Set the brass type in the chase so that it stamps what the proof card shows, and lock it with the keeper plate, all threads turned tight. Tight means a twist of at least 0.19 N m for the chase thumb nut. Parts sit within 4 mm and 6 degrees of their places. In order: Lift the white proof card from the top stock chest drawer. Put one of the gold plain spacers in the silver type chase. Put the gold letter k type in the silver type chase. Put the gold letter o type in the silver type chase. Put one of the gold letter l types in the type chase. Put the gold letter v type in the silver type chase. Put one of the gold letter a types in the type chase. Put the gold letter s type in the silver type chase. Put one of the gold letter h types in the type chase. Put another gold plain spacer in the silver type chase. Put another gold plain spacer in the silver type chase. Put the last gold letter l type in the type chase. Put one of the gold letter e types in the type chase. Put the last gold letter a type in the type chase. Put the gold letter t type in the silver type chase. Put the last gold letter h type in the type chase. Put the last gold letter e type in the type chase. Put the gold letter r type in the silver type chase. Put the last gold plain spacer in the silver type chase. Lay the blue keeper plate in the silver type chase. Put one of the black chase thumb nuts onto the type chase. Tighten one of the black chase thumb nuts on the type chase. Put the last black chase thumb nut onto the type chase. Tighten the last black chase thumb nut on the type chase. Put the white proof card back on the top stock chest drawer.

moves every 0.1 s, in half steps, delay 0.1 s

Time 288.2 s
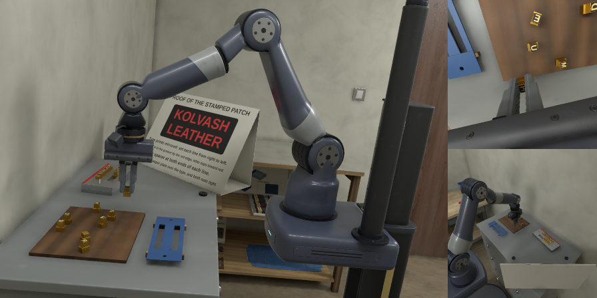C514 R446594488500600499401500488011e519488505

R461502606502510500500
R459500606500510500500
R459500608500510502500
R461502608502512502500
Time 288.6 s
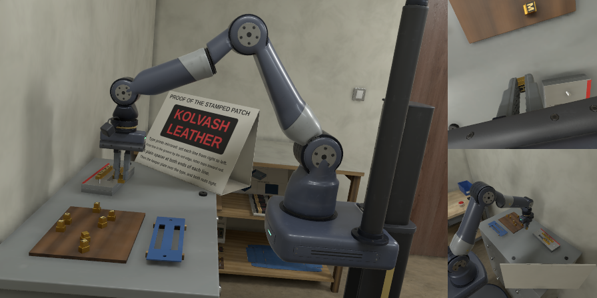C514 R437594512500600500400500496011e514491514

R463504602502510500500
R462506600500510500500
R466510592500510502500
R475516569
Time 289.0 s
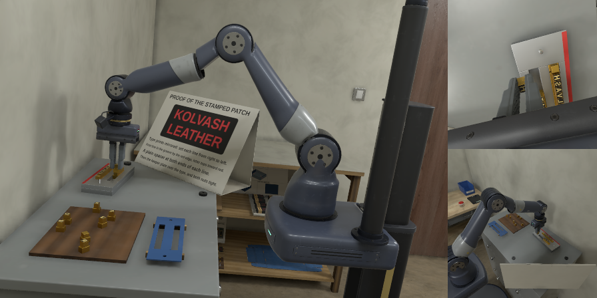C514 R428595534500600500400500504011e508497525

R484520545502504500500
R493514522
hold
hold
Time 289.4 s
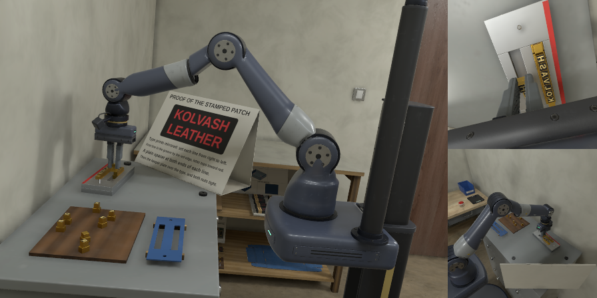C514 R424598542500600500400500506011e503502530

hold
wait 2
R504502498
hold
hold
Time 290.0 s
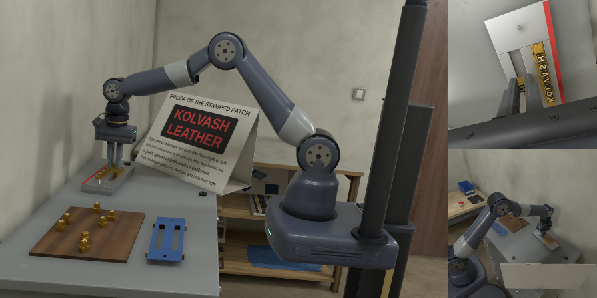C514 R424598542500600500400500506011e503502530

R504500500
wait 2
R504508502
R504516502
R504520502
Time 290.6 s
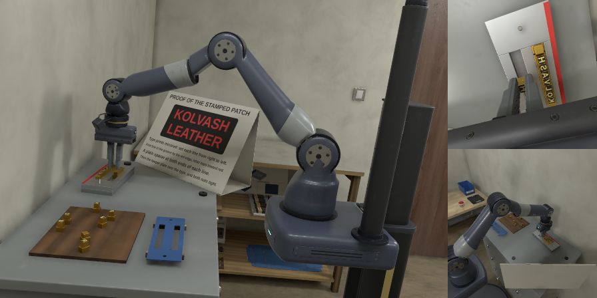C514 R425598542500600500400500506011e503502530

R504520500
R504518500
R502516502
R504514502
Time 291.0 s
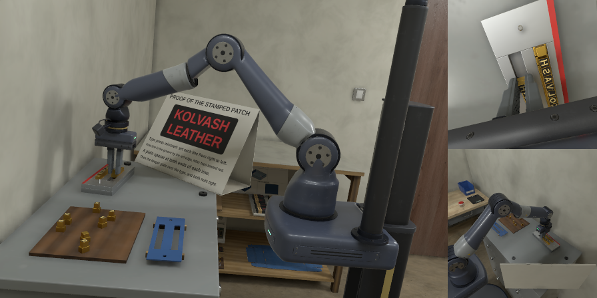C514 R425602542500600501400500506011e502503530

R504510504
hold
R504502502
hold
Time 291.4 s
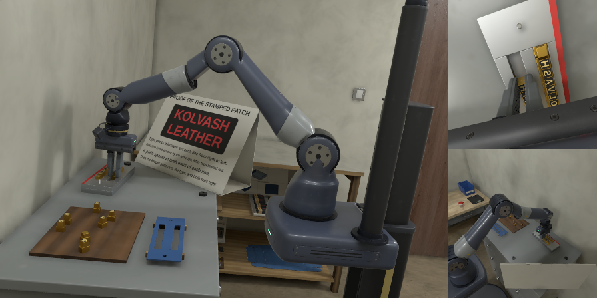C514 R425604543500600500400500506011e502504530

hold
R504502500500500500510
R504502500500500500507
hold
hold
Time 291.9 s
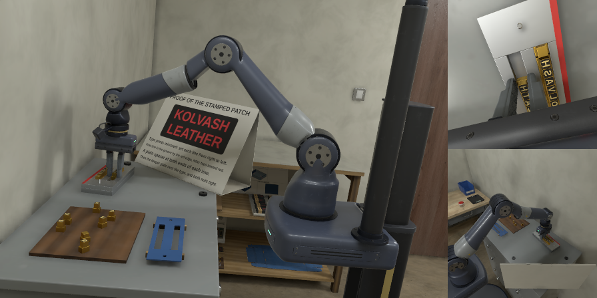C514 R425605543500600500400500506018e501504530

R502492500
R504480500
R506472492498496502503
R507472478498490502500
R512476453500480500500
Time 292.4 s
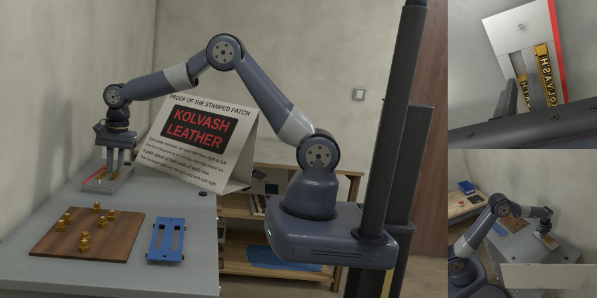C514 R425601542500600500400500505020e503503530

R519484425502468500500
R524488403500458500500
R525494397500454500500
R523500395500454500500
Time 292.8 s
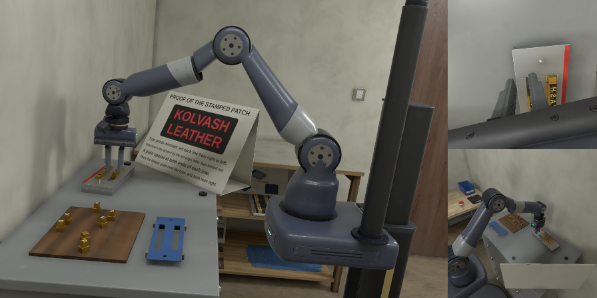C514 R428597526500600500402500482021e507498522

R525502393500454500500
R525500391500452500500
R525500391500452500500
R525502391498452500500
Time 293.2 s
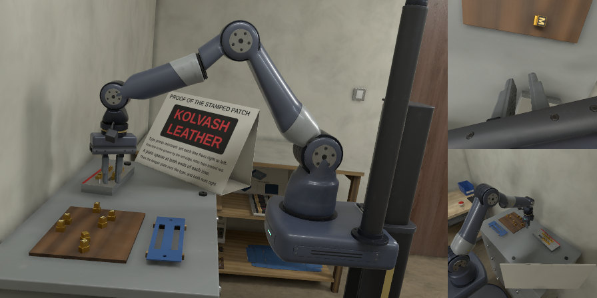C514 R433596503500600501414500449021e510495512

R525502391498452500500
R525504395500454500500
R524508401500458500500
R518516417498464500500
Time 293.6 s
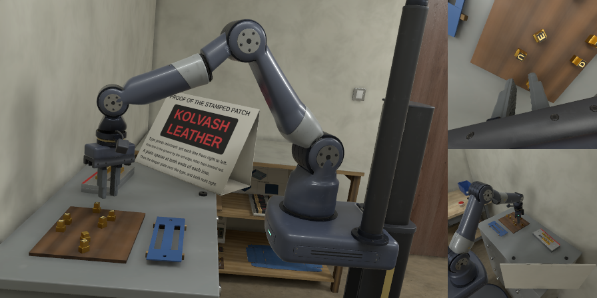C514 R438597479500600500438500422021e512495501

R514522445498474500500
R511518469498486500500
R506508490
hold
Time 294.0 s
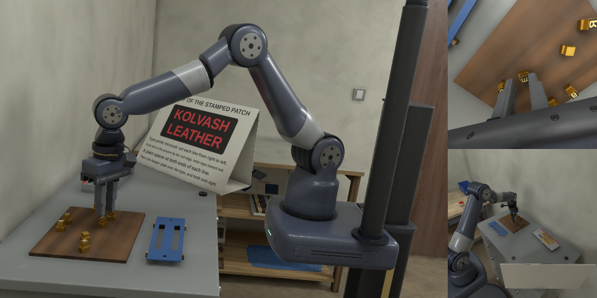C514 R440600465500600500455500411021e511498494

R502500504500500500500
hold
R502506502500502500497
R502516502500504500500
R502522502500506500500
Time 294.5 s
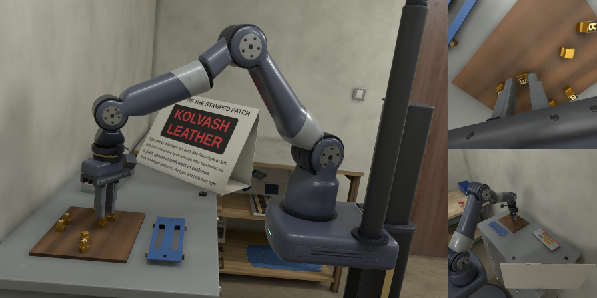C514 R440601465500600500455500411019e511499494

R502524502
R504518502
R504510502
R502504502500500500491
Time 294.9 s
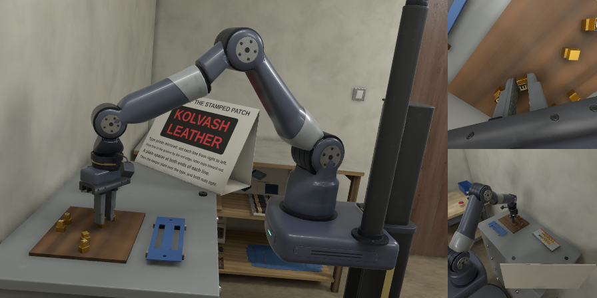C514 R440606465500600500453500412018e509500493

R502502502
hold
R504500502500500500496
R504500502500500500496
hold
R502496502
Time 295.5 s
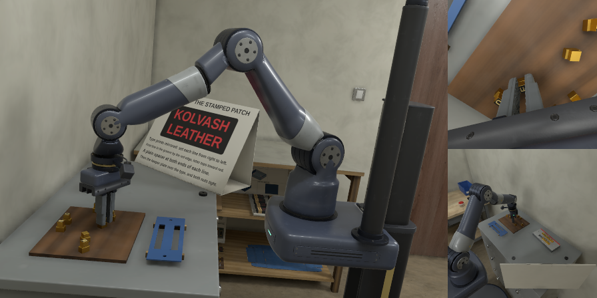C514 R440606465500600500453500412011e509501493

R502486502
R502474502
R504464502
R501462512500504502500
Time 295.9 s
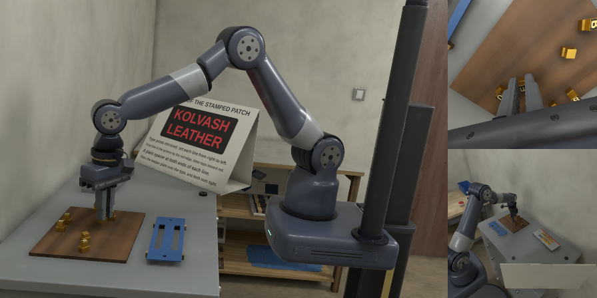C514 R440602465500600500453500412011e510500493

R497464530500512500500
R491474556498524500500
R484482587500538500500
R481488609500546500500
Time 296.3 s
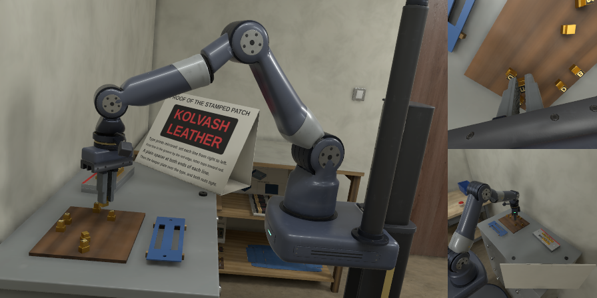C514 R438595474500600500441500419011e512496497

R479494621500552500500
R478498623500554500500
R476500623500554500500
R476500625502554500500
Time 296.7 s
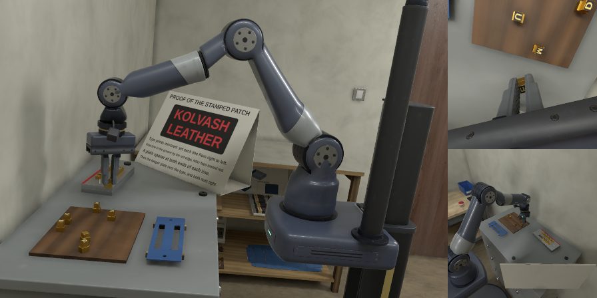C514 R433594500500600499414500449011e511495509

R477502623502554500500
R477504621500554500500
R479508613500550500500
R482514597502542500500
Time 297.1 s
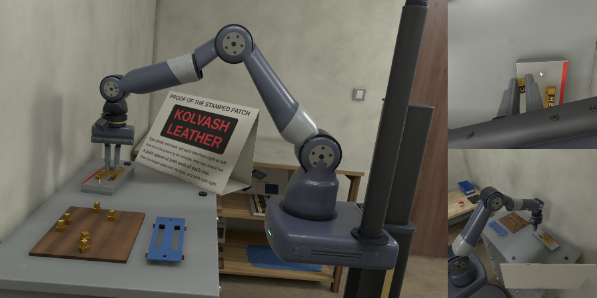C514 R427594526500600499401500487011e507497521

R489520569502528500500
R498518534500516502500
R501508514
hold
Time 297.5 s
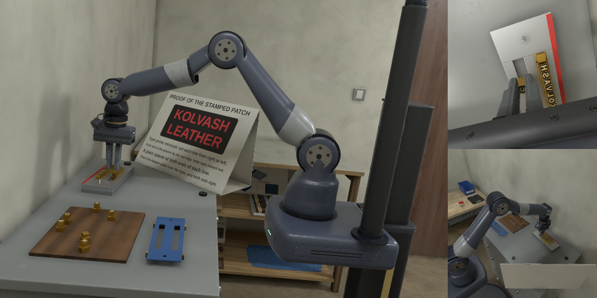C514 R425598539500600500400500507011e504501528

hold
hold
R504508500
R504516500
R504520500
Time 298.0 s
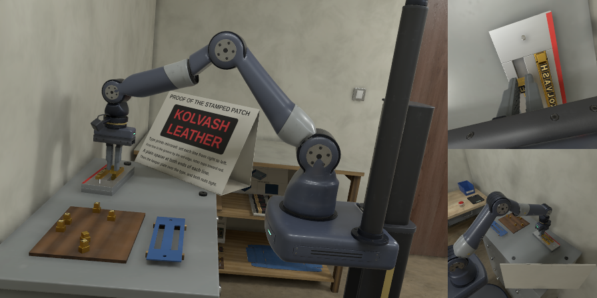C514 R425599539500600500400500506011e504502528

R502520500
R502518500
R504516502
R504514502
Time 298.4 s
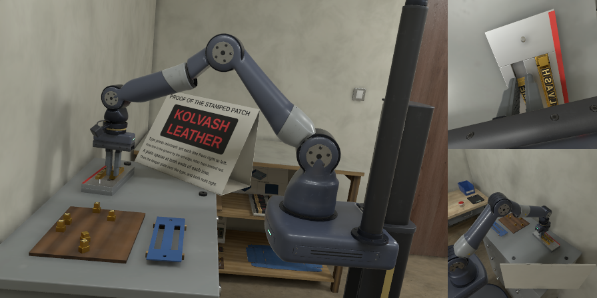C514 R424603539500600500400500506011e502503528

R504510504
hold
R504502502
hold
hold
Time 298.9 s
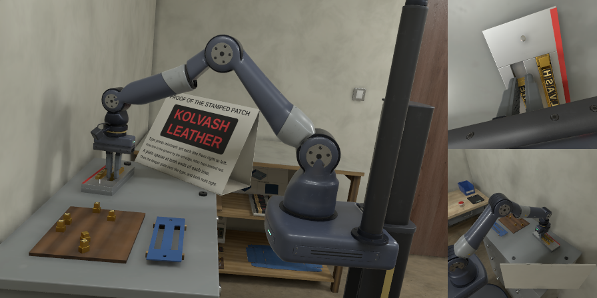C514 R425604539500600500400500506011e502504529

R504502502500500500510
R504502502500500500507
hold
hold
R502494500
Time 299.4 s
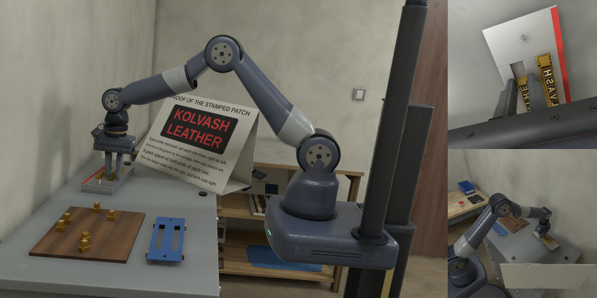C514 R425605539500600500400500506018e502504529

R502480500
R506472490500506500503
R507470472500516500500
R509476444500532500500
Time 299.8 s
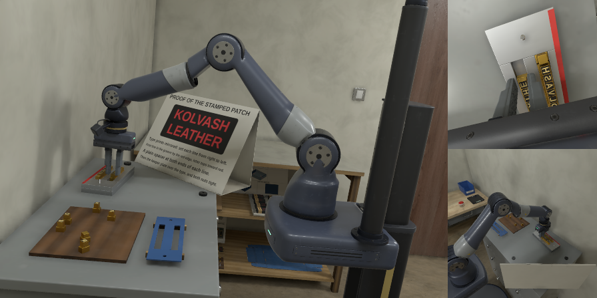C514 R425601539500600500400500508020e503503528

R514484413500552500500
R517488393500566500500
R519494383500570500500
R519498377498574500500
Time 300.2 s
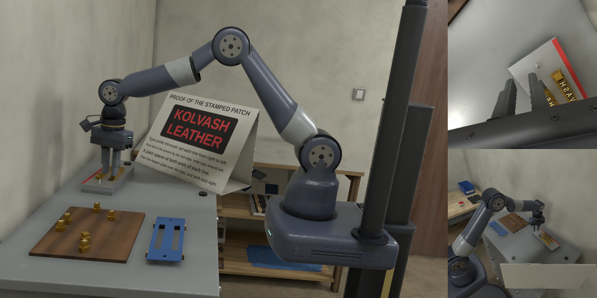C514 R427597521500600501410500543021e506499520

R518502377498576500500
R518502375498576500500
R518500377498574500500
R519500379498576500500
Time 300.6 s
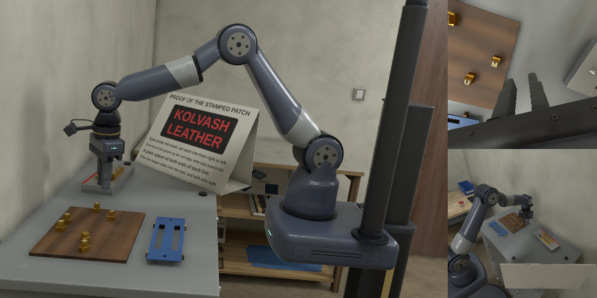C514 R430596494500600501447499584021e508498507

R519502381498576498500
R519502379498576500500
R518502377498576500500
R519504381498574500500
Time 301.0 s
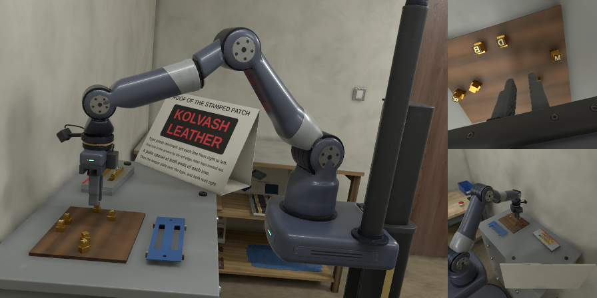C514 R433597467500600501501499600021e508501494

R519510387498570500500
R516514407498558500500
R511520435498542500500
R508518466498524500500
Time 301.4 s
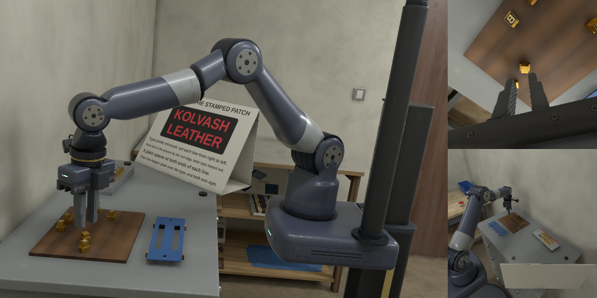C514 R437598442500600501550499587021e508508482

R505510488498510500500
hold
hold
hold
